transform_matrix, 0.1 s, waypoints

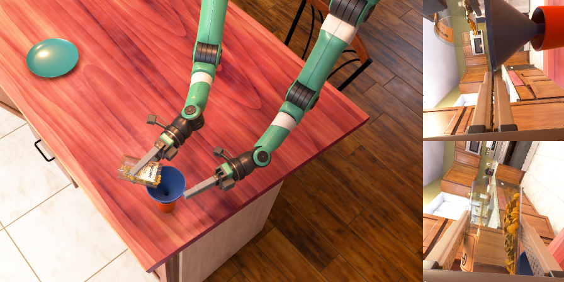R 618 -126 221, 98 -21 -6, -10 -17 -98, 68. L 570 17 159, 86 -51 0, 0 0 -100, 1. Base. Camera 1049 264 1355, -48 -19 -86, -47 88 6
right matrix: -0.191 -0.100 0.976 0.618 -0.963 -0.174 -0.206 -0.126 0.190 -0.980 -0.063 0.221; gripper: 0.068
left matrix: -0.514 -0.003 0.858 0.570 -0.858 0.000 -0.514 0.017 0.002 -1.000 -0.003 0.159; gripper: 0.001
base: 0.000 0.000 0.000

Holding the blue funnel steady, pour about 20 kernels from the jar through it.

right matrix: -0.202 -0.058 0.978 0.617 -0.931 -0.300 -0.210 -0.120 0.306 -0.952 0.006 0.229; gripper: 0.058
left gripper: 0.000
